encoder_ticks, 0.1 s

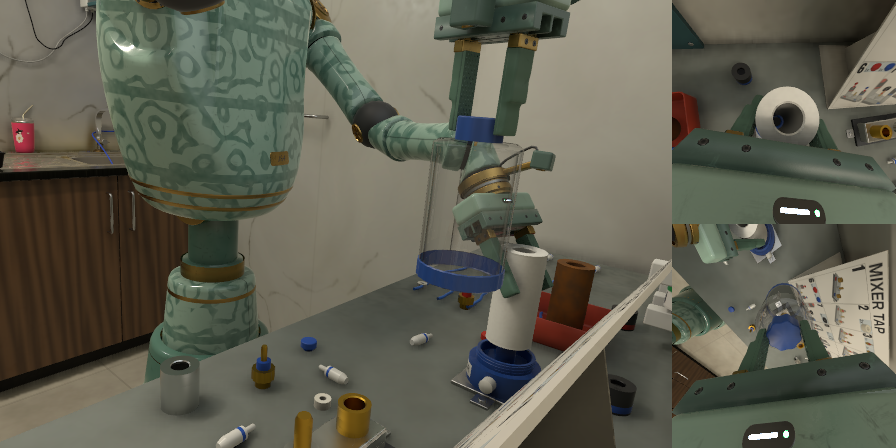R joints 75 36 -55 83 129 -145 -142, 526 -258 1146, -1 -1 -100, 85 -52 0, 44. L joints 47 -11 -48 54 34 -64 -148, 586 -107 951, 53 -35 -78, -54 -84 1, 57. Torso joints 448. Base. Camera 597 -728 1144, -40 89 -23, 90 43 8
2899,2457,1418,2989,3515,400,432,44,2584,1924,1497,2665,2436,1324,366,57,448,0,0,2048

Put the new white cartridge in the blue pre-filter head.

2900,2457,1418,2990,3516,400,433,35,2581,1920,1484,2626,2423,1373,351,53,448,0,0,2048
